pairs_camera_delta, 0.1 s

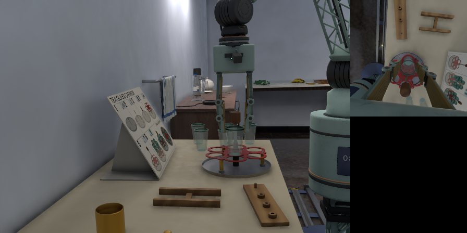R 184 25 1031, 4 99 16, -98 1 20, 57. Camera 358, -4 -99 -16

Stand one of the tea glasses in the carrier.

position x=+0 y=+3 z=+0 grip=-4
